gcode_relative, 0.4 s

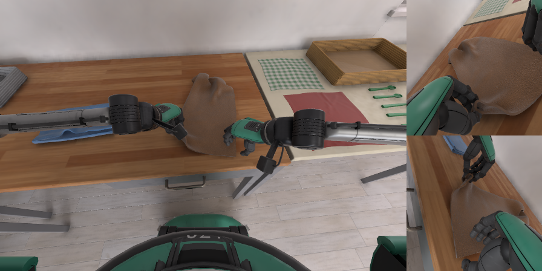R 366 -105 848, 3 3 -100, 69 73 5, 40, tips 15 19 124, 21 74 125, 4 74 125, -13 75 122, -28 77 109. L 420 90 863, 4 -1 -100, -92 38 -4, 1, tips 16 -43 122, 23 -59 125, 4 -58 125, -13 -53 122, -27 -55 110. Base. Head 0 49. Camera 137 0 1267, 55 0 -84, 0 -100 0

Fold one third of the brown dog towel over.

T1 G91 G1 X-3.4 Y2.0 Z-18.1 A0.2 B-0.3 C-0.5 S40.0
T2 G91 G1 X0.0 Y0.0 Z0.0 A0.0 B0.0 C0.0 S0.0
